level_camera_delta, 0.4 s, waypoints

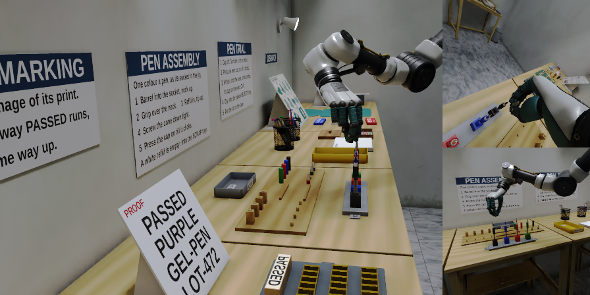R 305 211 1106, 4 99 -13, 23 -14 -96, 2, tips 15 37 124, 24 54 126, 6 53 125, -10 42 56, -22 42 51. Base. Camera 394, -1 20 98, 100 5 0

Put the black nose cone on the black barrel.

R505508476499487501499t501510497i499494498m500496497r500499501l501498501 B500500500
